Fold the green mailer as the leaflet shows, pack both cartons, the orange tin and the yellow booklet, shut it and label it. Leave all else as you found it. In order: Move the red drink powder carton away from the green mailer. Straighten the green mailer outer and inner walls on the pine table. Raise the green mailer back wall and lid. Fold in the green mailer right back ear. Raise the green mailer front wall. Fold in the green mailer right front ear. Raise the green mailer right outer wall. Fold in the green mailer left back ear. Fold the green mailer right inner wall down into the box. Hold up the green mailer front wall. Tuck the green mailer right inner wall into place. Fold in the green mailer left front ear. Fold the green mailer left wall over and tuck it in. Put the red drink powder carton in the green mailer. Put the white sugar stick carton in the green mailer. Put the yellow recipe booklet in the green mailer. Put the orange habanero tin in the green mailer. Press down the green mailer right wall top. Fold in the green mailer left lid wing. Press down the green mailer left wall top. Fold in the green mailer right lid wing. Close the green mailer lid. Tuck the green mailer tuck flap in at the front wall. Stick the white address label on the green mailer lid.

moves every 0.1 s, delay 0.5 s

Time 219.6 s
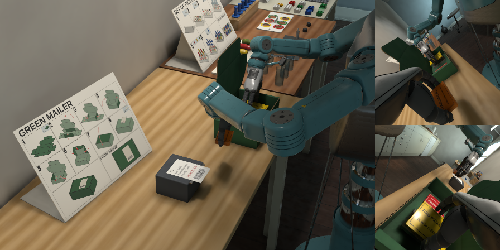C534 R561745655500600500455500411073t515499624i521588626m504588625e636709698 L531732587500600500473500404066t515495624i521415626m504414625e559674505

R524497546500507500500t500501500 L520503549501506500500e491507544
R525496546500507499500 L519509546501505500500
R523496543500506499500 L515518539500504500500
R514497527500504500500 L508530524500503500500
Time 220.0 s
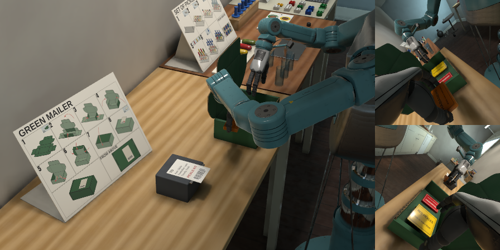C534 R568734668500600500449500414088t515494624i521597626m504597625e644705707 L540733608500600500465500406066t515495624i521415626m504414625e552678520

L502538510
R500500500 L499537501
L498530500
L499522500
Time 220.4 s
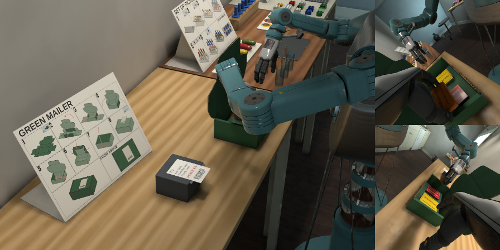C534 R579732688500600500440500420086t515496624i521598626m504597625e659702716 L549735629500600500457500410066t515495624i521415626m504414625e548681538

L500515500
L500508500
hold
hold
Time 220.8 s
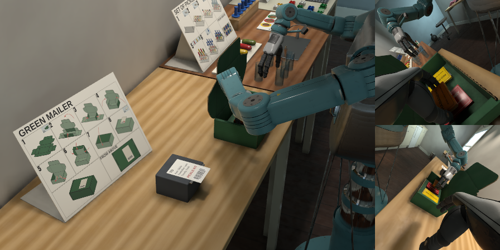C534 R582731695500600500437500422087t515496624i521598626m504597625e664700718 L551749635500600500455500411066t515495624i521415626m504414625e550688546

hold
hold
L500499499
R500500499
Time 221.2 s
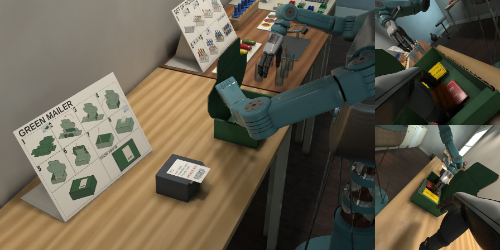C534 R582731695500600500437500422087t515496624i521598626m504597625e664700718 L550756635500600500455500411066t515495624i521415626m504414625e552692547

hold
hold
hold
R499503492503498507500t500505500i500495500m500495500 L500499499t501494500i500504500m500502500
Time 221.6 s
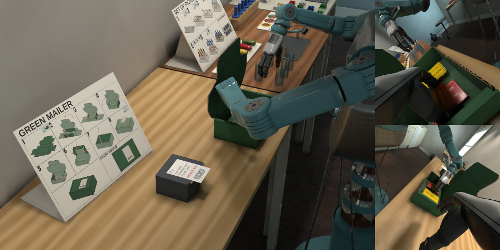C534 R582731695500600500437500422087t515496624i521598626m504597625e664700718 L550756635500600500455500411066t515495624i521415626m504414625e552692547

R498506484507497514500t500511500i500490500m500489500 L500496499t500501500i500501500m500501500e497495499
R497507480509497516500t500511500i500489500m500488500 L500485500i500499500m500499500
R497507480509497517500t500511500i500490500m500488500 L500471501t500501500i500498500m500498500
R497508480509496517500t500511500i500489500m500488500 L501459500t500501500i500497500m500497500
R497508481509496517500t500510500i500489500m500488500 L499454496502499499500t500502500i500497500m500497500
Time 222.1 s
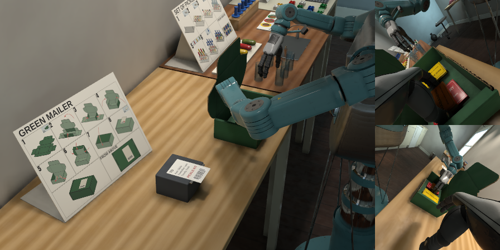C534 R582731694500600500437500422087t515496624i521598626m504597625e664700718 L550756635500600500455500411066t515495624i521415626m504414625e552692547

R496508480509496517500t500510500i500490500m500495500 L493460482506497498500t500505500i500493500m500493500
R496508480509496517500t500502500m500496500 L486470468509495497500t500504500e503490455
R496508480509496517500t500503500 L481479459511494496500e509494448
R496509481508497516500t500501500i500498500 L479484456513494495500m500498500e514498448
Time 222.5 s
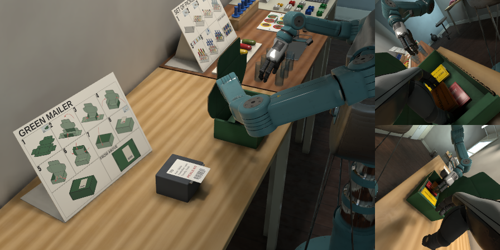C534 R580734687478597511441496419062t515508625i521585626m504584625e670704716 L550750635500600500455500411069t515497624i522413626m504413625e550688546

R495511482508497516500t500506499i500496499m500497499 L478487456513494495500i499499500
R493514484508497515500t500501500i500499500m500499500 L478487456513493495500
R492517490506497511500t500501500i500501500 L478487456513493495500
R490519496504498507500 L479486457513493495500
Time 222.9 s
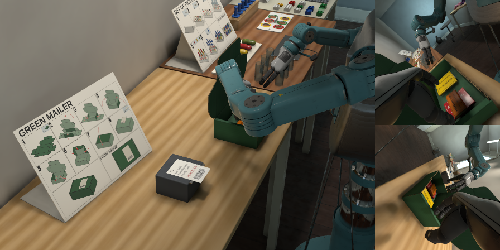C534 R578737679454586522448494415040t515519625i521573626m504574625e677709712 L548733628502600508459508409080t515501624i522407626m504407625e549682534

R489521501 L478485462514492492500
R489520504 L477483470515491489500
R489520505 L477481484516491485500e506503495
R489518505 L480481499516490482500e501510504
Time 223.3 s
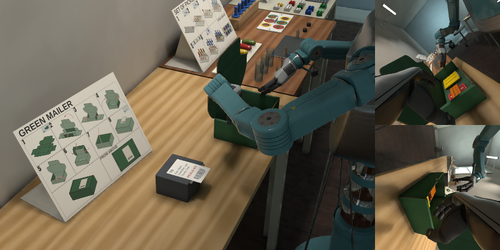C534 R574741672434570529453493412033t515522624i521570625m504571625e682716705 L539726610507596527469528409082t515502624i521405626m504405625e556681513

R493512503 L483481512516490480500e499520512
L485481518515491479500e499526516
L486480520515491478500e500527518
L487480521515491478500e502527518
